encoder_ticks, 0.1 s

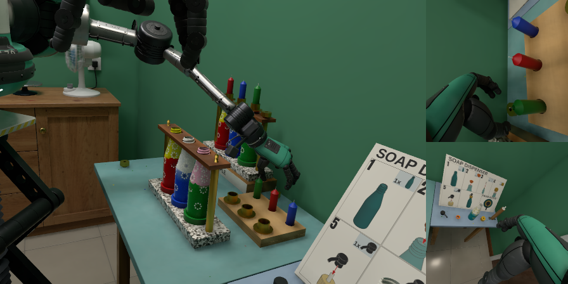R joints -3 120 24 113 102 -61 37, 473 -302 419, 0 1 -100, 100 0 0, 96, tips 15 -12 123, 24 105 124, 6 106 125, -10 40 66, -21 39 59. L joints 89 31 -119 61 49 -35 39, 685 286 60, 15 43 -89, -95 30 -1, 55, tips 15 -12 124, 24 -81 126, 6 -82 125, -10 -40 66, -21 -40 59. Torso joints 296. Base. Camera 589 -588 435, -10 95 -31, 99 14 9
2019,3411,2320,3334,3213,1359,2469,96,15,-12,123,24,105,124,6,106,125,-10,40,66,-21,39,59,3060,2406,689,2739,2608,1655,2492,55,15,-12,124,24,-81,126,6,-82,125,-10,-40,66,-21,-40,59,296,0,0,2048

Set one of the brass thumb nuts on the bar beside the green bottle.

2019,3411,2320,3334,3213,1359,2469,96,15,-12,123,23,106,124,6,106,125,-10,40,66,-22,38,60,3052,2402,689,2723,2613,1665,2484,46,15,-16,125,24,-76,126,6,-77,125,-10,-40,66,-22,-40,58,296,0,0,2048
